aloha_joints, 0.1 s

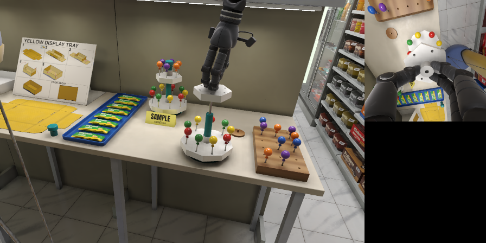R joints 4 126 -58 128 -23 9 -33, 308 -679 232, 6 12 -99, -79 61 3, 18, tips 0 -20 175, 15 21 177, -15 19 177. Torso joints 881. Base. Camera -384 -432 464, 87 -19 -46, -19 -98 5
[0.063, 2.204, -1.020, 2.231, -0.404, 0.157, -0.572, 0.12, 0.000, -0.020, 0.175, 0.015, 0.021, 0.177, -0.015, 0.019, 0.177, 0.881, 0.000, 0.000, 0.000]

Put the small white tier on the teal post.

[0.061, 2.199, -1.019, 2.228, -0.404, 0.156, -0.573, 0.02, 0.000, 0.004, 0.164, 0.015, -0.002, 0.168, -0.015, 0.000, 0.169, 0.881, 0.000, 0.000, 0.000]
